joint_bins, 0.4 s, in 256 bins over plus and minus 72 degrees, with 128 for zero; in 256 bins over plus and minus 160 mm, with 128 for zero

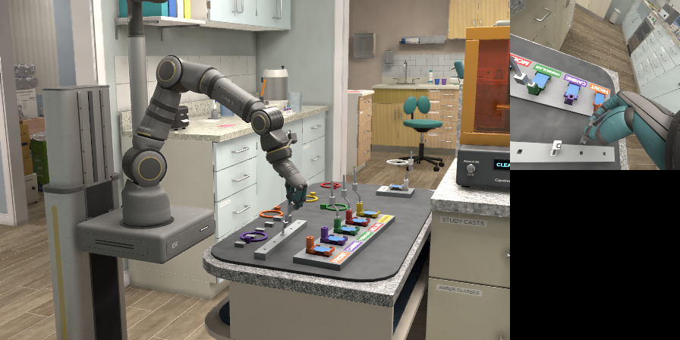R joints -52 17 -58 109 20 42 18, 489 21 125, -18 30 -94, 84 -45 -30, 2, tips 13 30 104, 14 51 105, 6 38 52. Torso joints 476. Base. Camera 970 -1258 481, -41 89 -19, 91 41 -1

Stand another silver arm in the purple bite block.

148 134 144 116 142 140 90 0 128 128 128 128 128 128 128 128 128 128 128 128 128
